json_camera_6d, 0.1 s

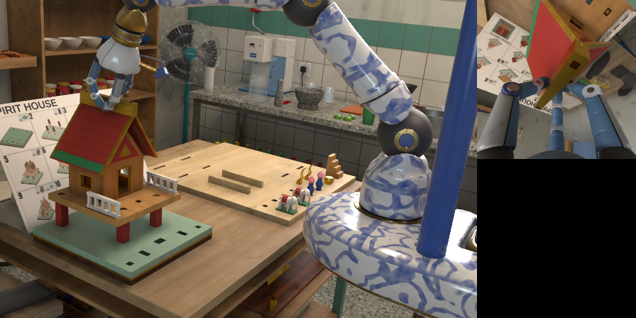R -286 -120 1116, -39 79 47, -54 22 -81, 10, tips 0 -22 147, 8 5 144, -6 5 145. Base. Camera 555, 8 -95 -30
{"arm": {"position": [-0.286, -0.120, 1.116], "rotation": [0.747, 0.570, -0.341, -0.537, 0.217, -0.815], "gripper": 0.010, "thumb": [0.000, -0.022, 0.147], "index": [0.008, 0.005, 0.144], "middle": [-0.006, 0.005, 0.145]}, "base": [0.000, 0.000, 0.000]}

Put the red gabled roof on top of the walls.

{"arm": {"position": [-0.287, -0.121, 1.116], "rotation": [0.742, 0.563, -0.364, -0.560, 0.221, -0.799], "gripper": 0.000, "thumb": [0.000, -0.004, 0.138], "index": [0.008, -0.004, 0.141], "middle": [-0.003, -0.008, 0.139]}, "base": [0.000, 0.000, 0.000]}
